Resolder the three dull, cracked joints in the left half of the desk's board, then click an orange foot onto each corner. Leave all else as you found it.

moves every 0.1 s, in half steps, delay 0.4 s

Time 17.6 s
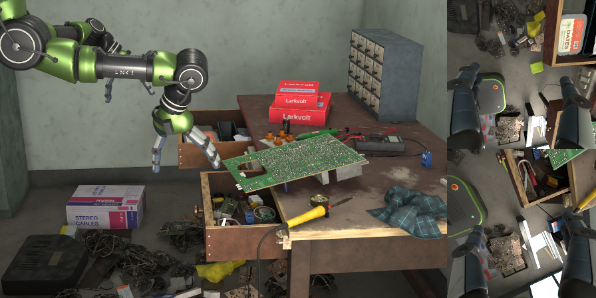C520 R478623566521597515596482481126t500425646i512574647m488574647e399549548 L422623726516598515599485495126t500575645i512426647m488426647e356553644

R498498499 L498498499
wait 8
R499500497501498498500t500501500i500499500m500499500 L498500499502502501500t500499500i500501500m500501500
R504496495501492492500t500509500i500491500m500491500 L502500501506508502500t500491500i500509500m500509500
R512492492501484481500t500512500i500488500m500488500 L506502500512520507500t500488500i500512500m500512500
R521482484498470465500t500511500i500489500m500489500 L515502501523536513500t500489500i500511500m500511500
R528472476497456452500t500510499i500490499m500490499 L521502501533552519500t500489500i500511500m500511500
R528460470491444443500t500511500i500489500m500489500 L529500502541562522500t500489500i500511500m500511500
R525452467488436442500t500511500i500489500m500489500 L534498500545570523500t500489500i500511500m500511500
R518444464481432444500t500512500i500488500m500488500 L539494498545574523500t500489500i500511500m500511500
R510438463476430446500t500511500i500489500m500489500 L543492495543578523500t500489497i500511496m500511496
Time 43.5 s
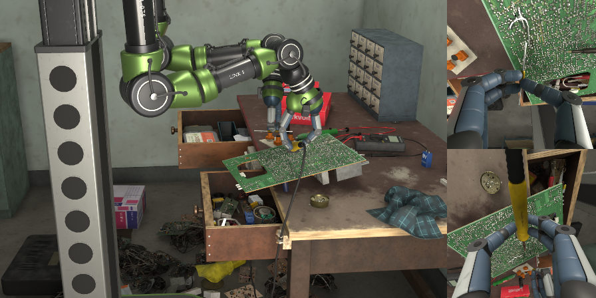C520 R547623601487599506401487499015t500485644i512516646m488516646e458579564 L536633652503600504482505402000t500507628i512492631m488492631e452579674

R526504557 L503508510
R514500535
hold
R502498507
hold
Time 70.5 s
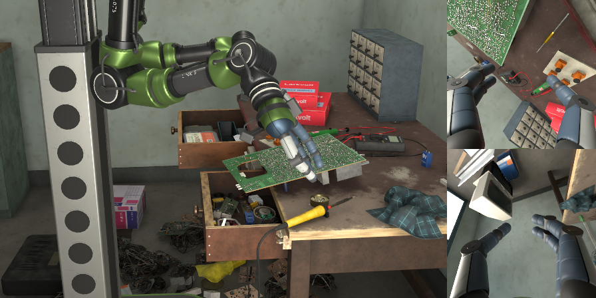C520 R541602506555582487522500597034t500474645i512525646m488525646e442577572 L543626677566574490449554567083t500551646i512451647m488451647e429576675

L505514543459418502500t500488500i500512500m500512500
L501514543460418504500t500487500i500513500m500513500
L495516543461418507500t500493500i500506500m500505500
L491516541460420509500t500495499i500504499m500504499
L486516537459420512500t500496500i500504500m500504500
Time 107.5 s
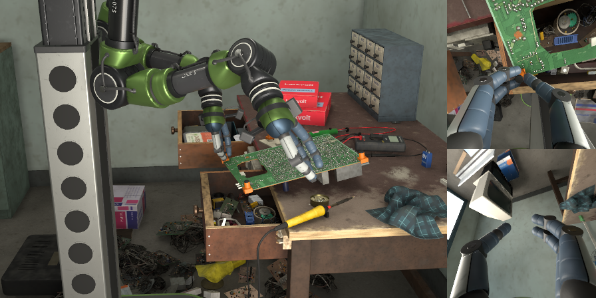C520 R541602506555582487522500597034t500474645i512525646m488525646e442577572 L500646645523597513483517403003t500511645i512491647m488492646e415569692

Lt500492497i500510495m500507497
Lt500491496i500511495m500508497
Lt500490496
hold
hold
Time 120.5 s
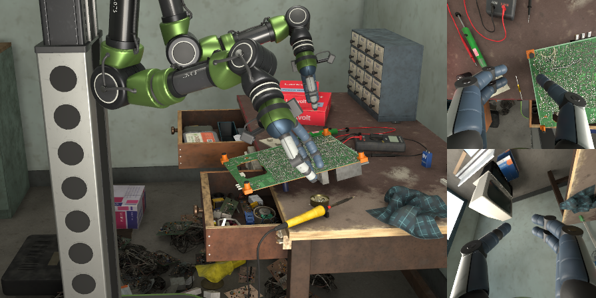C520 R541602506555582487522500597034t500474645i512525646m488525646e442577573 L563612674526596505500505400056t500537646i512464647m488464647e462578675

L463484529495486490500
hold
hold
hold
hold
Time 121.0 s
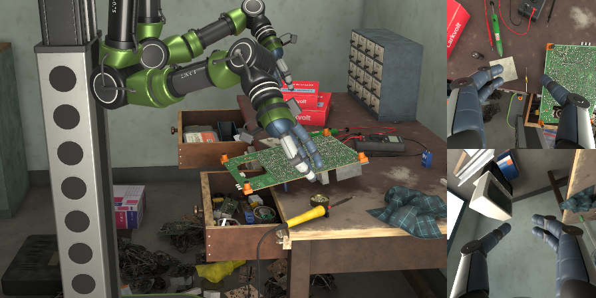C520 R541602506555582487522500597034t500474645i512525646m488525646e442577572 L547604687541591503519494402060t500539646i512462647m488462647e445578670

hold
hold
hold
hold
hold
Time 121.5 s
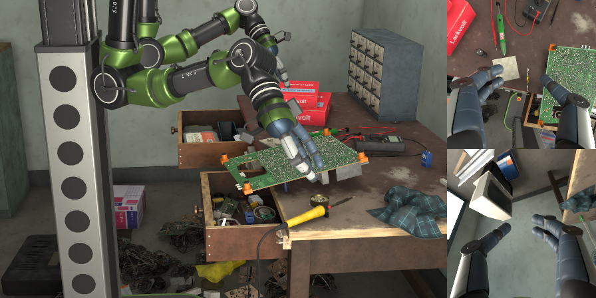C520 R541602506555582487522500597034t500474645i512525646m488525646e442577572 L545604689542591503523493403060t500539646i512462647m488462647e442578669

hold
hold
hold
hold
hold
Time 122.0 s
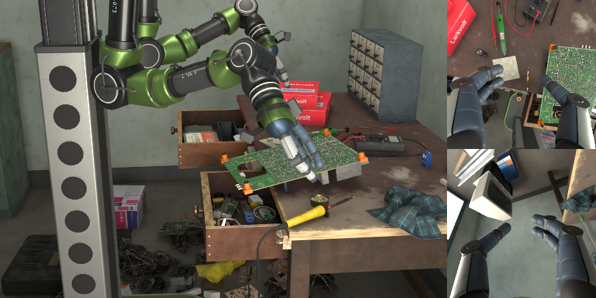C520 R541602506555582487522500597034t500474645i512525646m488525646e442577572 L545604689542591503523493403060t500539646i512462647m488462647e442578669

hold
hold
hold
hold
hold
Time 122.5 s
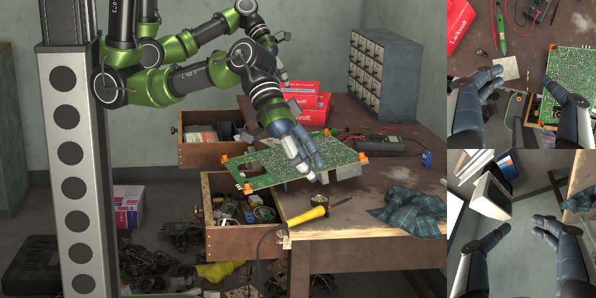C520 R541602506555582487522500597034t500474645i512525646m488525646e442577572 L545604689542591503523493403060t500539646i512462647m488462647e442578669

hold
hold
hold
hold
hold
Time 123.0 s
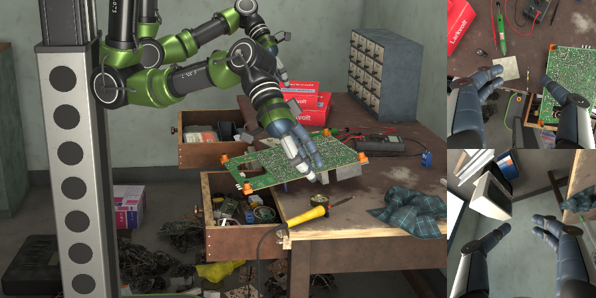C520 R541602506555582487522500597034t500474645i512525646m488525646e442577572 L545604689542591503523493403060t500539646i512462647m488462647e442578669

done
